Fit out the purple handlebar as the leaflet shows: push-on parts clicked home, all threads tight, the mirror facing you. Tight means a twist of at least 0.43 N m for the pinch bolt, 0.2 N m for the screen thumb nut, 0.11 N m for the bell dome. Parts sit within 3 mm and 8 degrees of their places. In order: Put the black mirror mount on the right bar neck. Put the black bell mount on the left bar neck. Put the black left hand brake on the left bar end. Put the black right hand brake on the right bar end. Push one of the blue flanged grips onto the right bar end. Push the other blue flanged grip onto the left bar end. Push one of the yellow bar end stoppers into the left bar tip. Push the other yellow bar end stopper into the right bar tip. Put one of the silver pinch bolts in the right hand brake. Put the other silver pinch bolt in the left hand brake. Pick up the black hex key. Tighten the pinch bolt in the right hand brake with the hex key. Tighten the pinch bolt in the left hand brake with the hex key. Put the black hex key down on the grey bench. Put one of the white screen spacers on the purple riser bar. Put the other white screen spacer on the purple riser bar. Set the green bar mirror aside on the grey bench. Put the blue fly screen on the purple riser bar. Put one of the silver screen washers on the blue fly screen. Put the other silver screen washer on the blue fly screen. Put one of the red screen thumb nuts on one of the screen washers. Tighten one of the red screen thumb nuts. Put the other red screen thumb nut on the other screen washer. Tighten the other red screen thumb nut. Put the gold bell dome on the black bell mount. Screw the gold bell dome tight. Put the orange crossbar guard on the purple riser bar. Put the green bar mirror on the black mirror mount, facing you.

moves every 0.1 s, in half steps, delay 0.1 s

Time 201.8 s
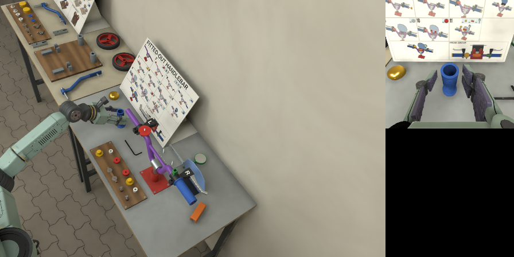C551 R461798498569555547557500418055e366785397

R500500500500500500460
R500500500500500500460
R500500500500500500460
hold
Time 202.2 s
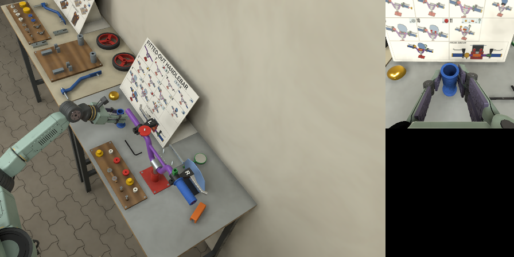C551 R461798498569555548557500418032e366785397

hold
hold
hold
hold
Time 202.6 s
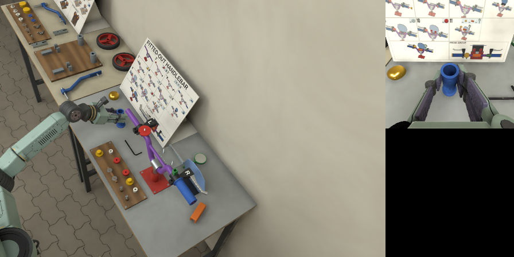C551 R461798498569555547557500418030e366785397

R500474500495498493500
R500450500488498484500
R499438502472496468500
R497442503457494452500
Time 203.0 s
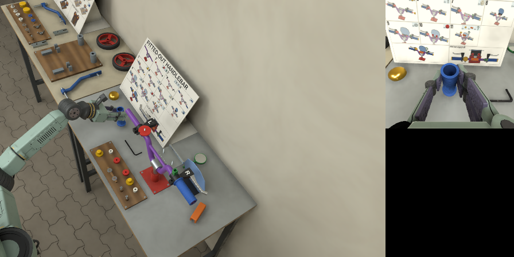C551 R461793498571553546557494418030e367784398

R496448502447494445500
R495450503444496445500
R495450503440500447500
R495452503439504451500
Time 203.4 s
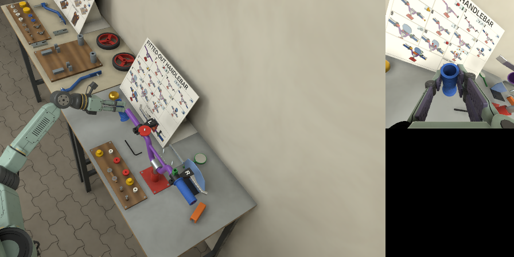C551 R460781498587537532549445432030e371785400

R495452503438506453500
R495450503438510459500
R493448502437514460500
R496448499438516464500
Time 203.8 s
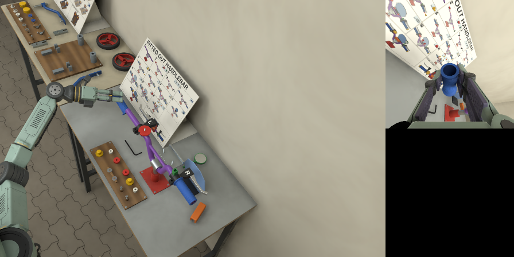C551 R458770499597517515521409465030e379784404

R505474488455512476500
R514500478474508487500
R513510482488504495500
R506506490494502498500
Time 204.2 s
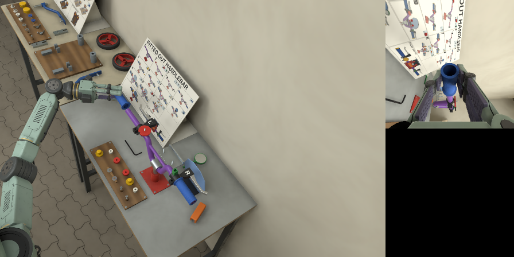C551 R459764496600501503501400498030e384782407

hold
hold
R500502500
hold
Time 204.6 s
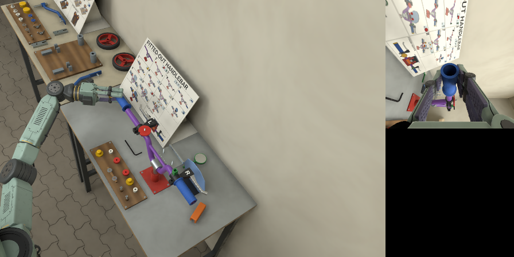C551 R460765495600500502500400500030e384783406

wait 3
R500500497
R501502493
R506502487
R513500482
